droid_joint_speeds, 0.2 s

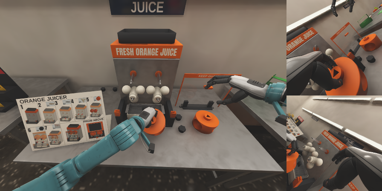R joints 28 41 16 122 79 -74 -14, 497 -279 342, 45 37 -82, 63 51 58, 63, tips 15 8 124, 24 85 125, 6 86 125. L joints 35 13 -53 125 -4 -77 36, 469 -24 184, 39 -19 -90, -81 40 -43, 36, tips 15 -22 124, 24 -73 125, 6 -73 125. Torso joints 279. Base. Head 3 39. Camera 165 4 594, 77 4 -63, 5 -100 0

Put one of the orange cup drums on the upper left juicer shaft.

[0.00, 0.00, 0.00, 0.00, 0.00, 0.00, 0.00, 0.35, 0.000, 0.000, 0.000, 0.000, 0.000, 0.000, 0.000, 0.000, 0.000, -0.35, 0.14, -0.08, 0.33, -0.89, 0.32, 0.31, 0.78, 0.000, 0.000, 0.000, 0.000, 0.000, 0.000, 0.000, 0.000, 0.000, 0.000, 0.000, 0.000, 0.00, 0.00, 0.00]
